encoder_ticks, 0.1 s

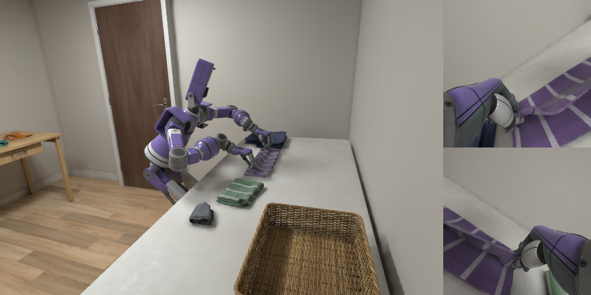R joints 87 60 -65 135 16 -74 75, 531 -158 839, 37 7 -93, 93 1 37, 0, tips 14 42 125, 22 52 126, 3 48 126, -13 47 121. L joints 110 71 -87 127 30 -57 73, 552 229 834, 28 -5 -96, -96 3 -28, 1, tips 15 -37 125, 21 -52 126, 6 -54 126, -13 -47 122. Torso joints 289. Base. Camera 878 -1534 1393, -34 89 -30, 94 34 -5
3039,2725,1310,3586,2230,1209,2903,0,14,42,125,22,52,126,3,48,126,-13,47,121,3300,2855,1063,3491,2390,1401,2881,1,15,-37,125,21,-52,126,6,-54,126,-13,-47,122,289,0,0,2048

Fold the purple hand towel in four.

3023,2728,1304,3595,2201,1210,2912,0,20,87,100,18,24,111,6,35,118,-13,48,121,3287,2856,1061,3500,2364,1398,2900,0,21,-78,102,19,-27,113,5,-39,118,-13,-48,122,289,0,0,2048
